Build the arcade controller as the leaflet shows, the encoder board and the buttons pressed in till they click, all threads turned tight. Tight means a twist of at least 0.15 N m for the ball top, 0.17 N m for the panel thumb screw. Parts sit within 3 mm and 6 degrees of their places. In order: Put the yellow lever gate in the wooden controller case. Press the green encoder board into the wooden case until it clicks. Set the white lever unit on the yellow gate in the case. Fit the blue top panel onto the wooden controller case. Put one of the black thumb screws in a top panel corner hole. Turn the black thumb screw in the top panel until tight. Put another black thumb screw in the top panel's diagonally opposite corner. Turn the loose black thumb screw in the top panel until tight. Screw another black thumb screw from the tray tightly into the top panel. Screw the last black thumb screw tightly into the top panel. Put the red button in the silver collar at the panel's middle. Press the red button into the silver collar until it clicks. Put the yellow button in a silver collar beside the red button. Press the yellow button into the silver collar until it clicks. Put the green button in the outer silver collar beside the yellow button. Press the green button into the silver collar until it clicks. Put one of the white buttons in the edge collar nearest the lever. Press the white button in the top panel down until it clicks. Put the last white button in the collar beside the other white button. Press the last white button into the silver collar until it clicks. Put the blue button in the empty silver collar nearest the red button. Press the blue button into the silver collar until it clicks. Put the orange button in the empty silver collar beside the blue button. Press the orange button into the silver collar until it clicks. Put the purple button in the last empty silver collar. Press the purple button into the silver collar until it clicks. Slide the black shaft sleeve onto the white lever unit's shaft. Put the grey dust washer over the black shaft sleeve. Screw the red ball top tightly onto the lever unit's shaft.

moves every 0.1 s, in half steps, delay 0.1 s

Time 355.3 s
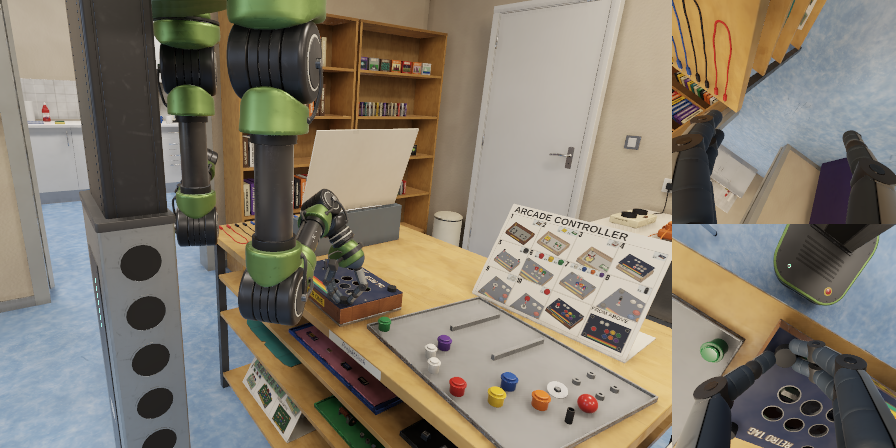C517 R516624494500600500406500535016t500482644i512514645m488516646e483585417 L384608600483583552451539422126t500575645i512426647m488426647e421585506

R500500500500374500500
R500500500500352500500
R499500497501346498500i500499499
R498498499503346499500t500498501i500502501m500501501
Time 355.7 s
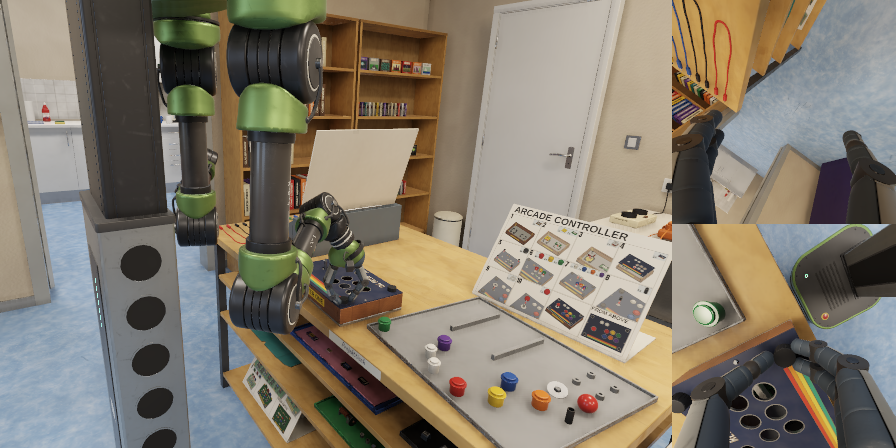C517 R515625494499600499404499472018t500481644i512516646m488516646e481585409 L384608600483583552451539422126t500575645i512426647m488426647e421585506

R500496500504378498500t500501502m500499501
Rt500502500i500498500m500498499
R500498500503498499500t500513495i500489496m500489496
R501500498502566501500t500520491i500482493m500483493
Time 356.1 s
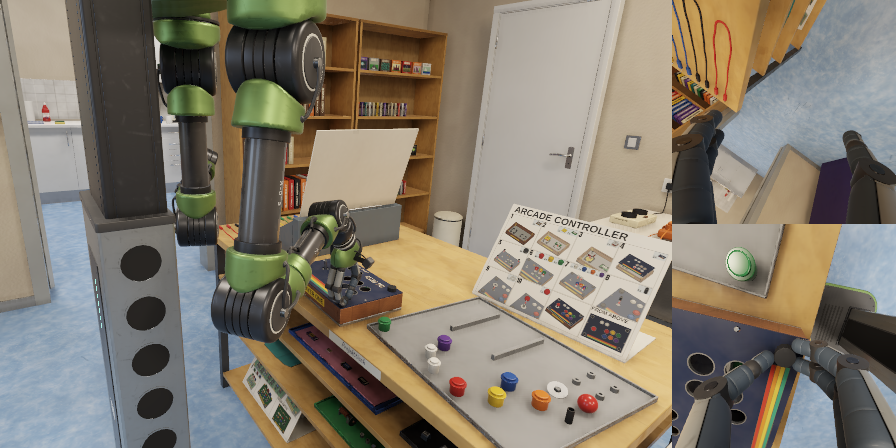C517 R515624494500600499438500421017t500481645i512516646m488516646e477583401 L384608600483583552451539422126t500575645i512426647m488426647e421585506

R501500498502616501500t500512495i500490496m500489496
R501498498501644498500t500512496i500491497m500489496
R501498498501656498500
R499498497499658497500t500513495i500490497m500488496
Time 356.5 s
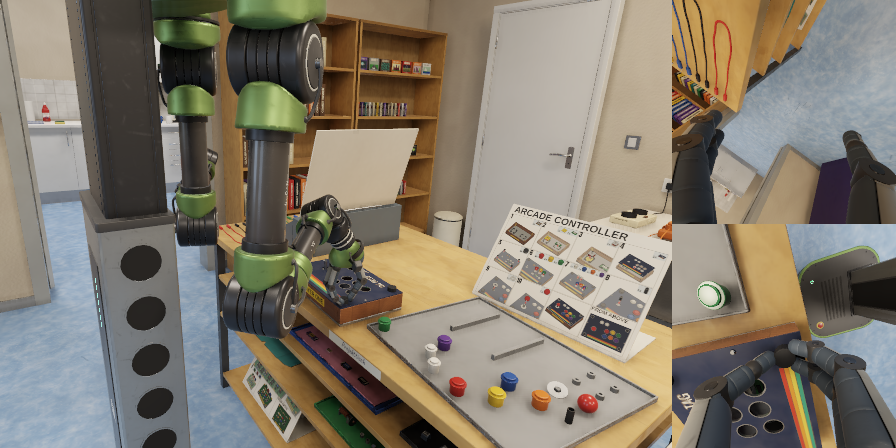C517 R515625494499600500409499459013t500483644i512513645m488514646e479584405 L384608600483583552451539422126t500575645i512426647m488426647e421585506

R501498498499632497500t500507497i500495498m500494498
R501498498498582499500t500499500i500499500m500499500
R501498498498510499500t500498500i500501500m500501500
R501498498500436500500t500498500i500502500m500502500
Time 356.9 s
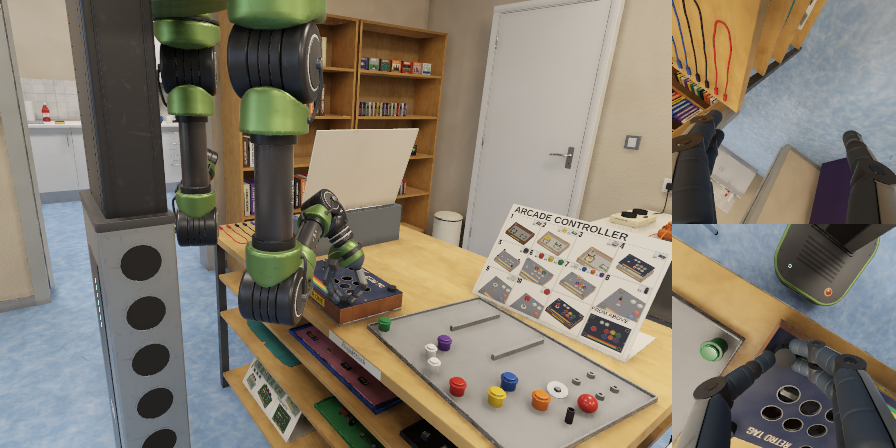C517 R516624494500600500406500535016t500482644i512514646m488515646e483585416 L384608600483583552451539422126t500575645i512426647m488426647e421585506

R500500500500382500500
R498500499500354500500t500499500
R498500499500346500500t500501500i500500499
R498498499503344499500
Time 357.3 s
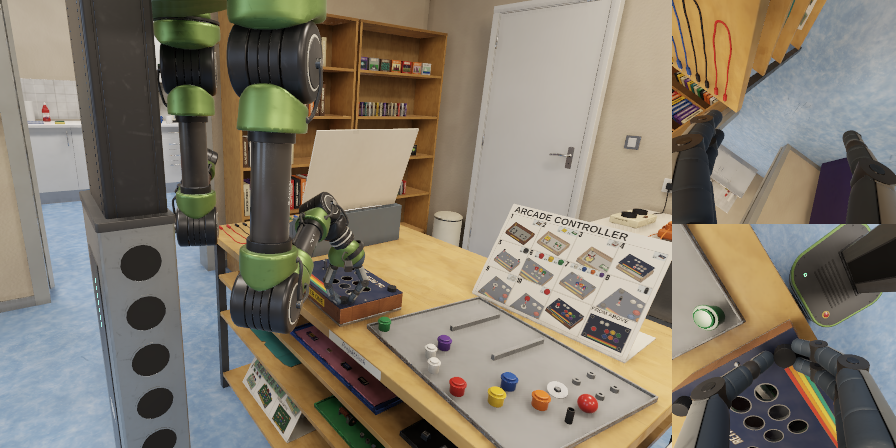C517 R515625494499600499403499476019t500480644i512516646m488517646e481585409 L384608600483583552451539422126t500575645i512426647m488426647e421585506

R502498501504368498500t500497502i500501501
R501496503506416499500t500505498i500495499m500495498
R502498501504482498500t500515494i500488496m500487495
R501498498503554499500t500523490i500482493m500482493
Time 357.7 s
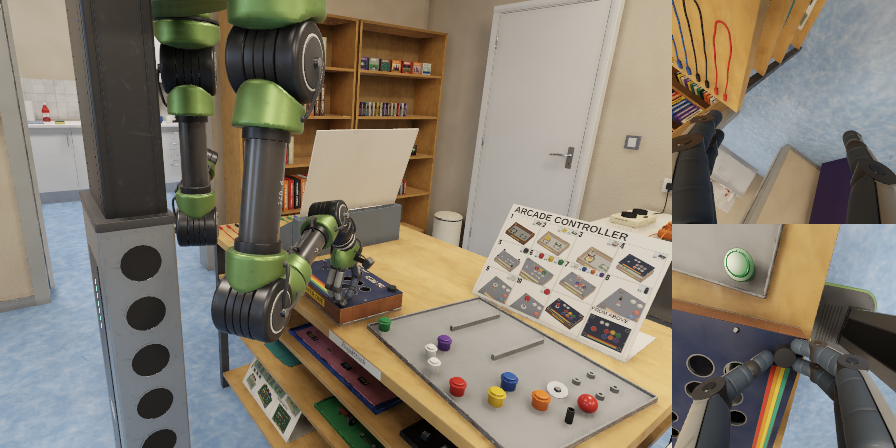C517 R515624494500600499438499421016t500482644i512515646m488515645e477583401 L384608600483583552451539422126t500575645i512426647m488426647e421585506

R501498498502608501500t500516494i500486495m500486495
R499498497502640501500t500517493m500485494
R499498497501654498500i500486495m500484494
R499498497499658497500t500519492i500486494
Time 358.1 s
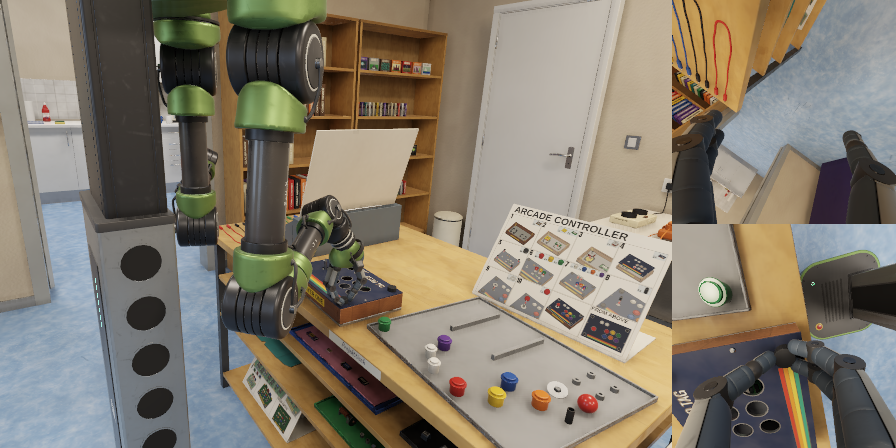C517 R515625494499600500406499465013t500483643i512513645m488514645e479584404 L384608600483583552451539422126t500575645i512426647m488426647e421585506

R501498498499640497500t500511496i500491497m500490497
R501498498499594497500t500502499i500499499m500498499
R501498498498528499500t500499500i500501500m500501500
R501498498500450500500t500498500i500502500m500502500
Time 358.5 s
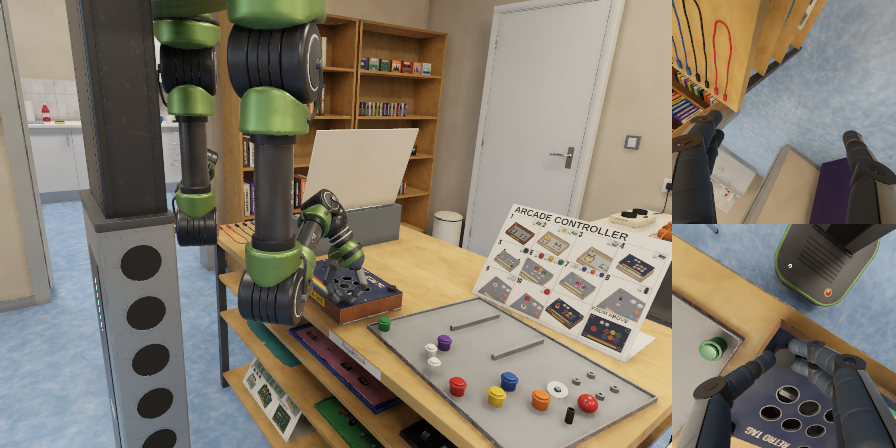C517 R515624494500600500406500535015t500482643i512514646m488515646e483585416 L384608600483583552451539422126t500575645i512426647m488426647e421585506

R500498500500392500500
R500500500500358500500
R498498499500346500500i500499499m500500499
R498498499503344499500
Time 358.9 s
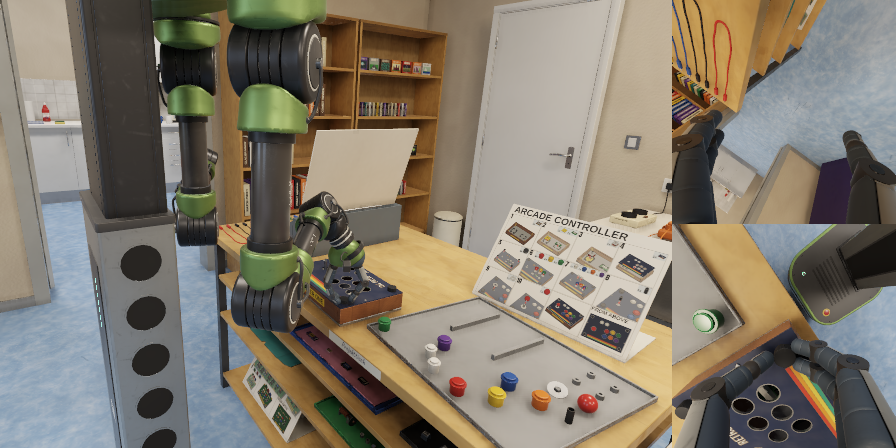C517 R515625494499600499402499481018t500481644i512516646m488516646e481585410 L384608600483583552451539422126t500575645i512426647m488426647e421585506

R500496500504360498500t500497502i500501501m500501501
R501496503506406499500t500507499i500495499m500494499
R501498503506466499500t500517494i500487496m500486496
R500500500503540499500t500523490i500482493m500482493
